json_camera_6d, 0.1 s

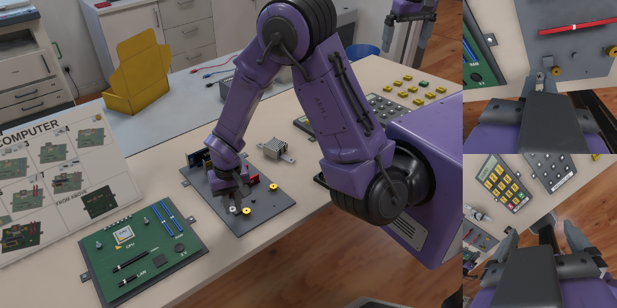R 484 -306 965, 8 78 62, 99 -12 2, 94. L 2 138 900, 8 78 63, 96 -22 14, 19. Base. Camera 718, -8 -78 -62
{"right": {"position": [0.484, -0.306, 0.965], "rotation": [-0.085, -0.617, 0.782, 0.993, -0.116, 0.017], "gripper": 0.094}, "left": {"position": [0.002, 0.138, 0.900], "rotation": [-0.250, -0.591, 0.767, 0.965, -0.221, 0.145], "gripper": 0.019}, "base": [0.000, 0.000, 0.000]}

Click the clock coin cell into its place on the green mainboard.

{"right": {"position": [0.484, -0.306, 0.965], "rotation": [-0.085, -0.617, 0.782, 0.993, -0.116, 0.016], "gripper": 0.094}, "left": {"position": [-0.025, 0.150, 0.886], "rotation": [-0.035, -0.623, 0.782, 0.996, -0.085, -0.022], "gripper": 0.016}, "base": [0.000, 0.000, 0.000]}
